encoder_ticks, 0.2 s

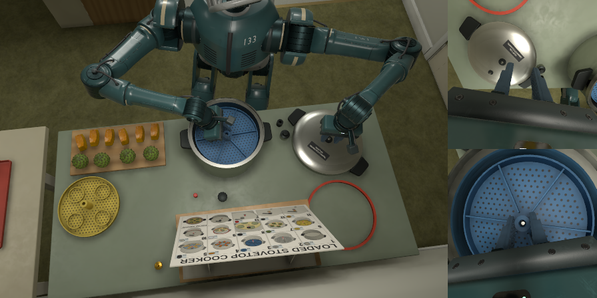R joints 98 31 -96 117 -79 57 -13, 355 24 940, -5 47 -88, 99 11 0, 25. L joints 138 77 -120 116 -74 100 -142, 359 361 1021, 0 -1 -100, 1 -100 1, 32. Torso joints 336. Base. Camera 777 60 1962, -34 -4 -94, -13 99 1
3164,2400,952,3381,1153,2696,1903,25,3613,2925,683,3370,1212,3190,437,32,336,0,0,2048

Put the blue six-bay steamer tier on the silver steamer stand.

3168,2407,945,3395,1132,2682,1956,15,3613,2926,683,3371,1211,3189,438,32,336,0,0,2048
